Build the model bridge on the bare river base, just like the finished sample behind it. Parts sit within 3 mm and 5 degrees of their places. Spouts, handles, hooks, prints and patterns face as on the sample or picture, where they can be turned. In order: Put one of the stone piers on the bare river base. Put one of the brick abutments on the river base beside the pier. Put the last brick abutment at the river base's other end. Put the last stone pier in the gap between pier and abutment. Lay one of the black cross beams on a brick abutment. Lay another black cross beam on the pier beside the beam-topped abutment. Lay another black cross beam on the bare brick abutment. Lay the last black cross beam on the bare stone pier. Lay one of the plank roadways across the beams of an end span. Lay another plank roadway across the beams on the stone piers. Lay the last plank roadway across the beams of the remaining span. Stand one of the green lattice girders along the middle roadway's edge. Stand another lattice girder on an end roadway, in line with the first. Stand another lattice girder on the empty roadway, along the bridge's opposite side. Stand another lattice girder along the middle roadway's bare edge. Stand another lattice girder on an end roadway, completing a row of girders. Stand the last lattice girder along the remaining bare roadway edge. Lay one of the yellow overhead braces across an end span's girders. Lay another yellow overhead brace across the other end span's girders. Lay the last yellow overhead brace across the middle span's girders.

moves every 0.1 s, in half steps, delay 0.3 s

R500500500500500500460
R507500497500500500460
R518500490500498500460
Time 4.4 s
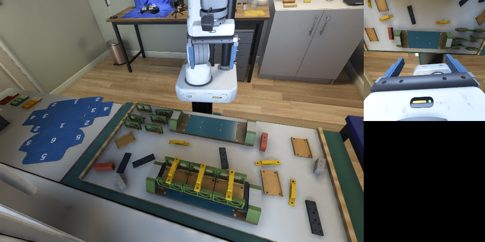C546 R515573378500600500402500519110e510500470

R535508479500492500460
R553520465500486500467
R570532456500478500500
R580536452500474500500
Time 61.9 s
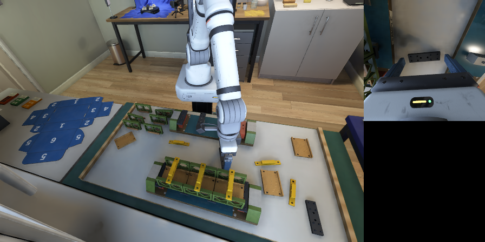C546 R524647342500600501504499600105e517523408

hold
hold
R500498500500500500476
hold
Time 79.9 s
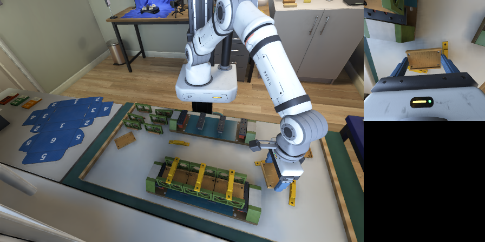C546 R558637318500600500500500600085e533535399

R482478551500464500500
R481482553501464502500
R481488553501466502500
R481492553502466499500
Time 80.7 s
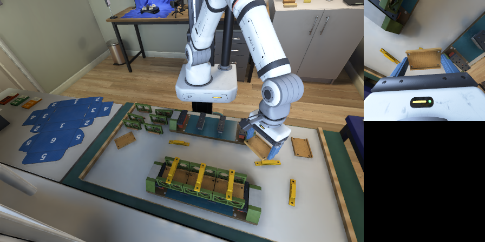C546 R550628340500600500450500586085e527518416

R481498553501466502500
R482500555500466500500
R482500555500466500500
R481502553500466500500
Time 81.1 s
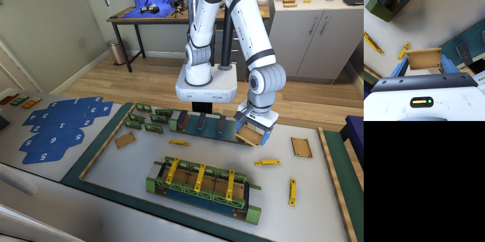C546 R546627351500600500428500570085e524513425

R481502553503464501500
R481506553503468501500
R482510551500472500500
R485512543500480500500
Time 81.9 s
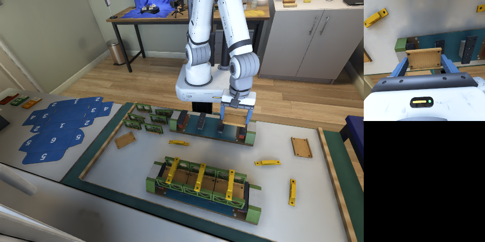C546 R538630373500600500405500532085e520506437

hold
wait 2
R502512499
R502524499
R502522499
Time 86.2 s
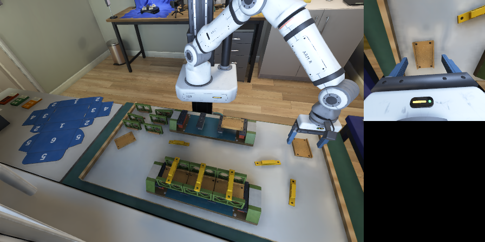C546 R600645348500600500403500525090e554534410

R498526501
R500526500
R500518500
hold
R500504500
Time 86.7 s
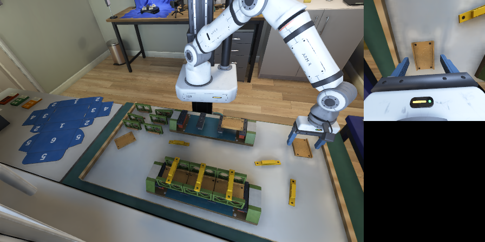C546 R599648348500600500403499525074e555535409

hold
hold
R500498500500500500476
hold
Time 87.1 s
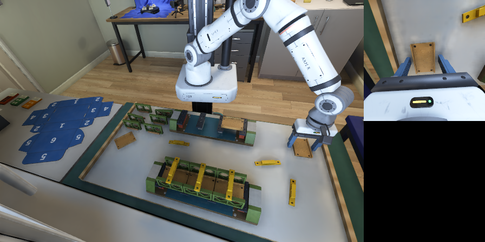C546 R599650348500600500403500525072e555536409

hold
hold
hold
hold
hold
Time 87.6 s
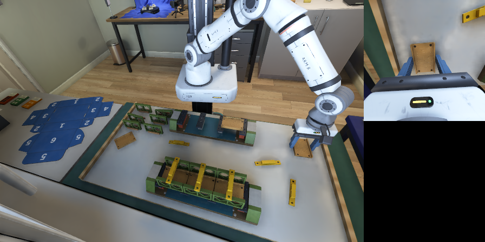C546 R599650348500600500403500525056e555536409

R500498500
R500494500
R496478502
R493462503500504500500
R478454509500516500500
R463452515500526500500
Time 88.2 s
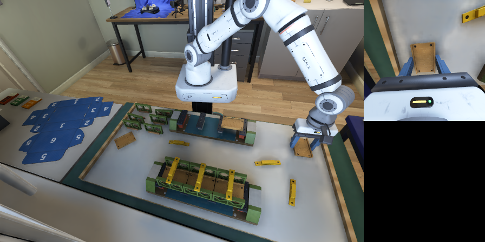C546 R599648348500600500403500525056e554535409

R450456521500532500500
R445464523500536500500
R441472524500538500500
R439478525501536502500
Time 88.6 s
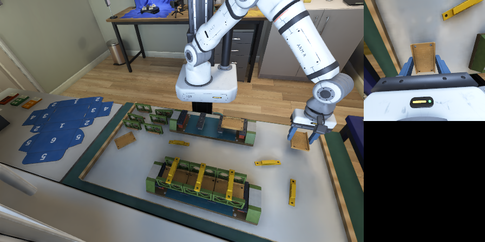C546 R593639350500600500408500538056e550529413

R436482524501536502500
R435484525500536500500
R435486527500536500500
R435488527500536500500
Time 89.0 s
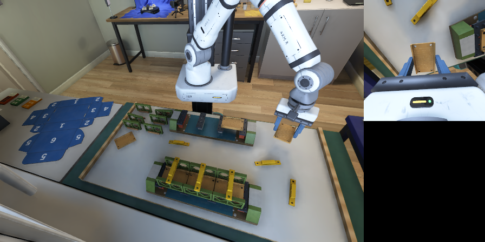C546 R579633356500600500424500565056e540519421

R435490527503538501500
R435490525502538499500
R435490525500536500500
R435488527501536502500
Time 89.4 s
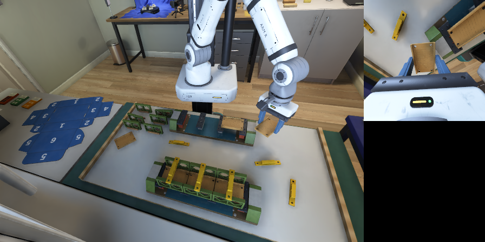C546 R564630362500600500445500584056e532513427

R435490527501536502500
R435490527500536500500
R435492527500536500500
R435492527501536502500
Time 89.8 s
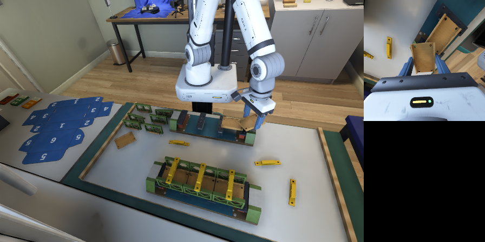C546 R552628367500600501467500595056e526510432

R435494525501536502500
R433496526500536500500
R433498528500536500500
R437502526501536502500
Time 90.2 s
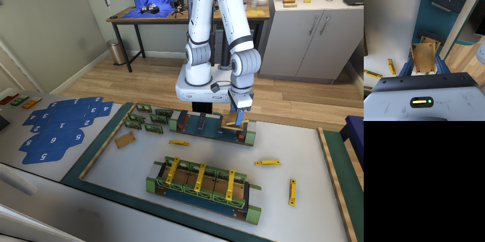C546 R536626373500600500498500600056e518505440

R440510523501532502500
R447518520501526502500
R467524514500516500500
R485524506
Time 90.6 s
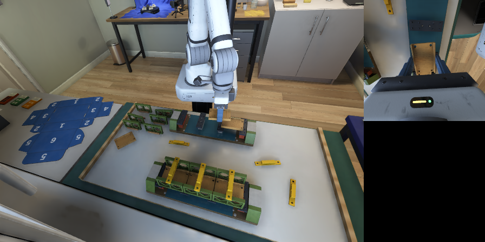C546 R523627378500600500522500598056e514504444

R496514502
hold
hold
hold
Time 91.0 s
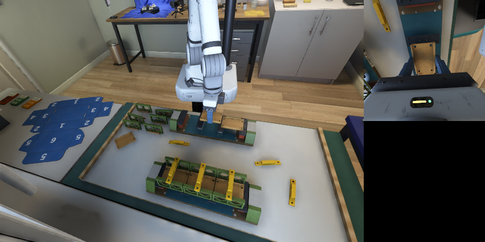C546 R517632381500600501531499595056e512504443

hold
R500512500
R500522500
R500522500
R500516500
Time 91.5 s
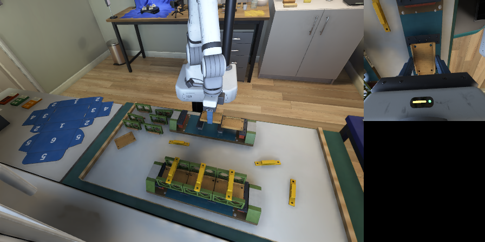C546 R517632380500600500531500595056e512504442

R500512500498500501500
R500510500
hold
hold
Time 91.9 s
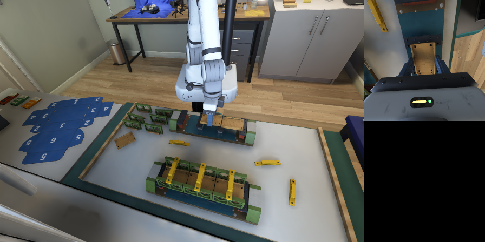C546 R517636380500600500531500595056e512505439

R500502500500502500516
hold
hold
hold
hold
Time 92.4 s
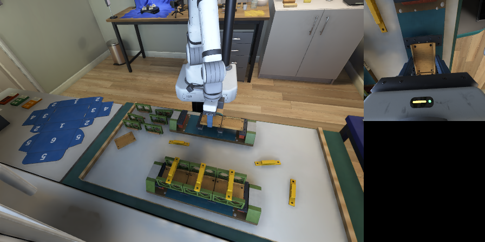C546 R517637380500600500531500595056e512506439

hold
R500498500
R496482502500498500500
R489466500
R462460496500490500500
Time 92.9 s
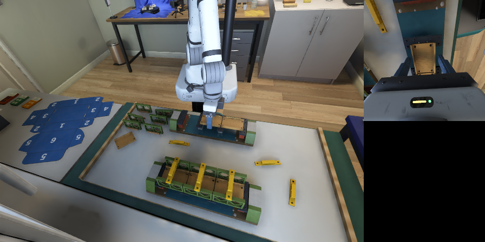C546 R517637380500600500532500595072e512506439

R432464493500482500500
R407478491500478500500
R397492491501476502500
R392502491501474502500
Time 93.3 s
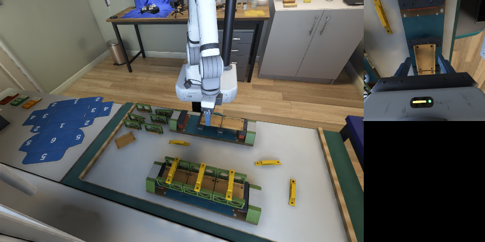C546 R511631380500600500526500596072e510504445

R392504491501472502500
R390504491501472502500
R390504489501474502500
R390502489500474500500
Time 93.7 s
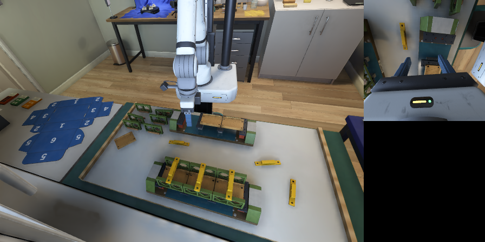C546 R489629378500600500508500600072e502505442

R391502489500472500500
R392504491499472503500
R392506491499474503500
R392508491501474502500
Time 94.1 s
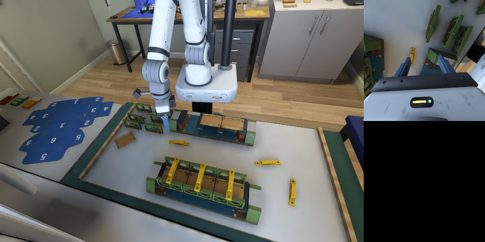C546 R465629376501600500488500599072e493508437

R391514489501472502500
R394522490501472502500
R401532491500474500500
R419546492498478501500
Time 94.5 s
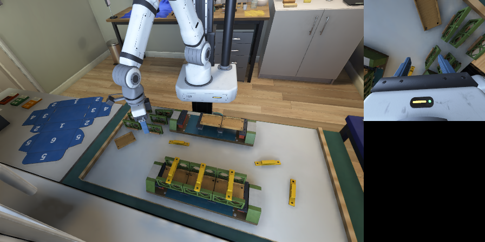C546 R442631373501600500468500595072e481513431

R441554494499482503500
R468544496501490502500
R488530498501496502500
R498514501
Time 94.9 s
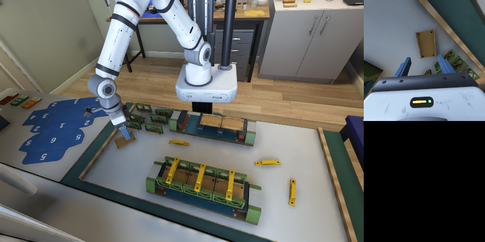C546 R422639371501600500451500587072e468522425

hold
R502500499
hold
R500500500
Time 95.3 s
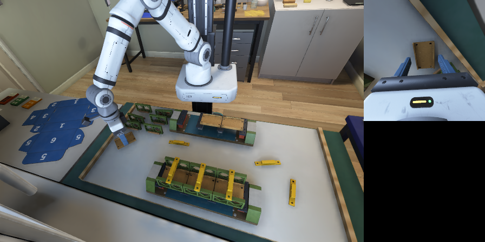C546 R419645371500600500448500585072e466524423

hold
hold
R500512500499500498500
R501524502
R499526503
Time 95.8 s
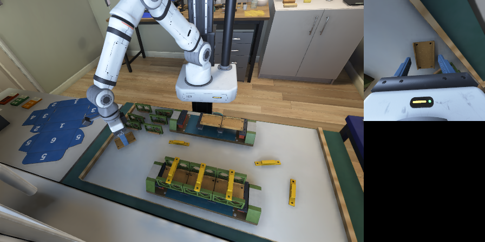C546 R419645371500600500448500585072e466524423

R500518500
R500510500
hold
hold
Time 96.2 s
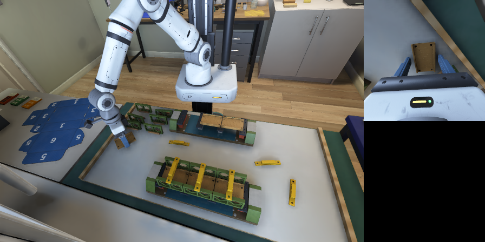C546 R419649371501600500448500585072e465526422

R500500500500500500475
hold
hold
hold
hold
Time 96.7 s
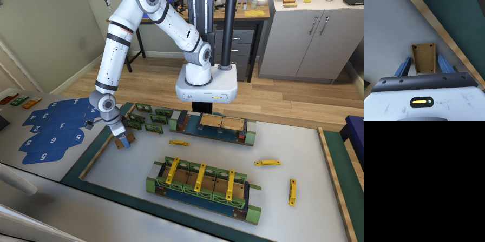C546 R419650371501600500448500585072e464527421

hold
R500498500
hold
R500492500
R501478502
R503462501500504500500
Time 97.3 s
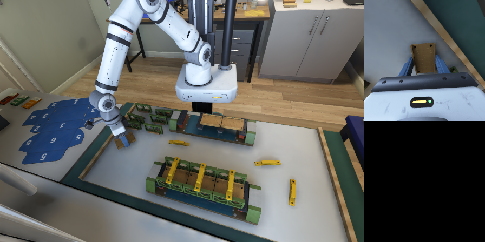C546 R419650371501600500448500585056e464527421

R510440502500512500500
R521422504500518500500
R545422509500524500500
R569434515500528500500
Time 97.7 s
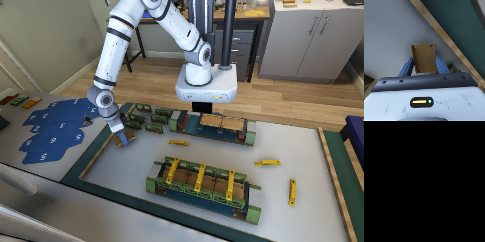C546 R420644371500600500450500587056e466524423

R588460518502530499500
R597484520501530497500
R602496521499530498500
R604498522500530500500
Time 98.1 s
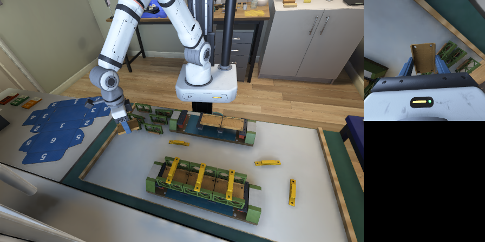C546 R434628374500600500470500595056e480513433

R604498522500530500500
R602500521499532498500
R602498523501532497500
R602500523501530497500
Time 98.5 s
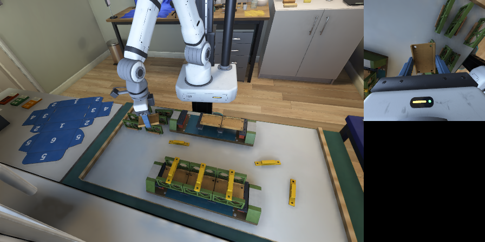C546 R456628379499600500493500600056e492507440

R603502520499530498500
R602504521499530498500
R592508518502524499500
R576512516502520499500
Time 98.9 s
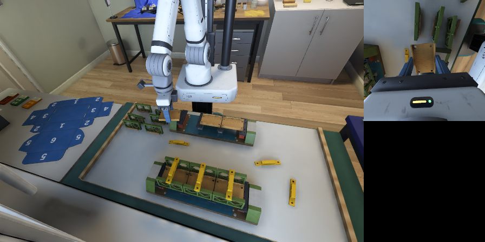C546 R479628384500600500516500599056e501504447

R549516508499512498500
R523516503
R507512501
hold
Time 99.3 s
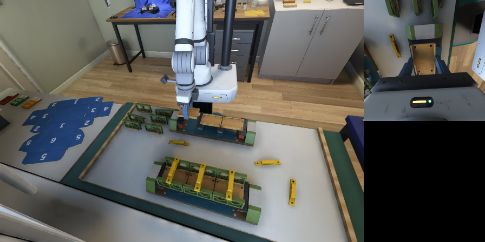C546 R495630388500600500531500595056e506503449

hold
hold
hold
R499512498
R499524498
